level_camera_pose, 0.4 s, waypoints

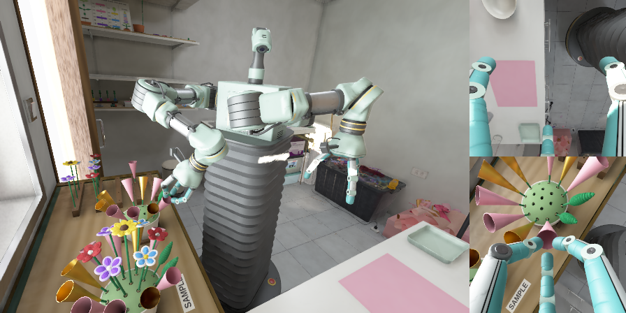R -177 389 624, -55 82 16, 75 40 52, 16, tips 0 -16 147, 14 8 147, -14 8 147. L 312 267 549, 0 100 0, -85 0 52, 142, tips 0 82 147, 71 -41 147, -71 -41 147. Base. Camera 591, 3 36 93, 100 -8 0
R456597406445582516575540552016t500500500i500500500m500500500 L578567387500600500415500552142t500500500i500500500m500500500 B500500500

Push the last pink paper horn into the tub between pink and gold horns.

R453589412457589512580531551047t500484500i513507500m487508500
